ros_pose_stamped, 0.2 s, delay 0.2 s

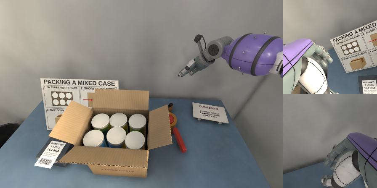R 564 -465 298, 32 56 -76, 50 -78 -37, 20, tips 15 29 124, 24 64 126, 6 64 125, -10 40 66. L 503 262 481, -1 0 -100, -99 15 1, 72, tips 15 -3 125, 24 -91 126, 6 -90 125, -10 -40 66. Base. Head -25 42. Camera 129 -35 675, 67 -31 -67, -42 -91 0
right_pose: {position: {x: 0.5642, y: -0.4650, z: 0.2982}, orientation: {x: -0.916, y: -0.207, z: -0.230, w: 0.255}}
right_gripper: {position: 0.0197}
right_thumb: {thumb_x: 0.0152, thumb_y: 0.0293, thumb_z: 0.1243}
right_index: {index_x: 0.0238, index_y: 0.0638, index_z: 0.1255}
right_middle: {middle_x: 0.0060, middle_y: 0.0642, middle_z: 0.1254}
right_ring: {ring_x: -0.0098, ring_y: 0.0403, ring_z: 0.0660}
left_pose: {position: {x: 0.5030, y: 0.2616, z: 0.4807}, orientation: {x: 0.653, y: -0.758, z: -0.001, w: 0.004}}
left_gripper: {position: 0.0723}
left_thumb: {thumb_x: 0.0150, thumb_y: -0.0031, thumb_z: 0.1245}
left_index: {index_x: 0.0241, index_y: -0.0905, index_z: 0.1256}
left_middle: {middle_x: 0.0062, middle_y: -0.0901, middle_z: 0.1254}
left_ring: {ring_x: -0.0098, ring_y: -0.0404, ring_z: 0.0659}
base: {forward: 0.0000, left: 0.0000, turn_left: 0.000}
head: {pan: -0.435, tilt: 0.731}

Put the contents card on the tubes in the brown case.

right_pose: {position: {x: 0.5746, y: -0.4686, z: 0.2715}, orientation: {x: -0.904, y: -0.068, z: -0.285, w: 0.311}}
right_gripper: {position: 0.0206}
right_thumb: {thumb_x: 0.0152, thumb_y: 0.0288, thumb_z: 0.1240}
right_index: {index_x: 0.0238, index_y: 0.0648, index_z: 0.1252}
right_middle: {middle_x: 0.0060, middle_y: 0.0643, middle_z: 0.1255}
right_ring: {ring_x: -0.0098, ring_y: 0.0403, ring_z: 0.0659}
left_pose: {position: {x: 0.5073, y: 0.2780, z: 0.4822}, orientation: {x: 0.660, y: -0.751, z: 0.000, w: 0.000}}
left_gripper: {position: 0.0719}
left_thumb: {thumb_x: 0.0153, thumb_y: -0.0030, thumb_z: 0.1243}
left_index: {index_x: 0.0241, index_y: -0.0907, index_z: 0.1256}
left_middle: {middle_x: 0.0062, middle_y: -0.0903, middle_z: 0.1254}
left_ring: {ring_x: -0.0098, ring_y: -0.0404, ring_z: 0.0660}
base: {forward: 0.0000, left: 0.0003, turn_left: 0.000}
